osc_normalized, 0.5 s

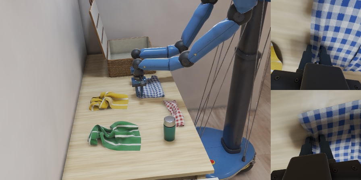R 569 -204 13, 0 0 -100, -100 -1 0, 22. L 575 -37 13, 0 0 -100, -100 0 0, 21. Base. Camera 674 1418 926, -4 -86 -52, -99 9 -6

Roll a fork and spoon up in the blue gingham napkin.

[0.000, 0.000, 0.003, -0.008, -0.005, 0.000, 0.69, -0.003, -0.004, -0.003, 0.000, -0.005, 0.000, 0.67, 0.000, 0.000, 0.000]
